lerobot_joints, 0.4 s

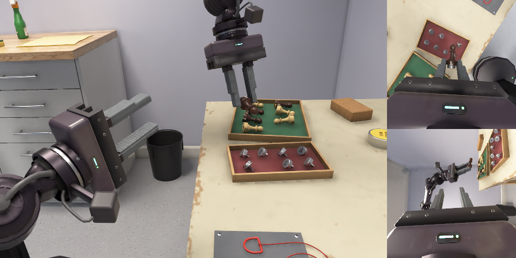R joints 47 15 -70 80 -20 37 -46, 452 218 181, -13 98 16, -2 16 -99, 38. L joints 5 118 -29 112 -36 16 -89, 437 471 129, 35 -11 -93, -40 -92 -4, 26. Torso joints 691. Camera 803 -10 350, -67 61 -43, 69 72 -5
{"right_j1.pos": 46.9, "right_j2.pos": 15.5, "right_j3.pos": -69.9, "right_j4.pos": 79.9, "right_j5.pos": -20.5, "right_j6.pos": 37.1, "right_j7.pos": -46.0, "right_grip.pos": 34, "left_j1.pos": 5.3, "left_j2.pos": 118.3, "left_j3.pos": -29.0, "left_j4.pos": 111.8, "left_j5.pos": -36.1, "left_j6.pos": 16.3, "left_j7.pos": -89.1, "left_grip.pos": 23, "t1.pos": 690.7}

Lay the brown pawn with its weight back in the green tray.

{"right_j1.pos": 46.9, "right_j2.pos": 15.4, "right_j3.pos": -69.9, "right_j4.pos": 79.8, "right_j5.pos": -20.5, "right_j6.pos": 37.2, "right_j7.pos": -46.0, "right_grip.pos": 34, "left_j1.pos": 5.8, "left_j2.pos": 108.9, "left_j3.pos": -34.0, "left_j4.pos": 103.5, "left_j5.pos": -38.0, "left_j6.pos": -1.4, "left_j7.pos": -61.3, "left_grip.pos": 0, "t1.pos": 690.7}
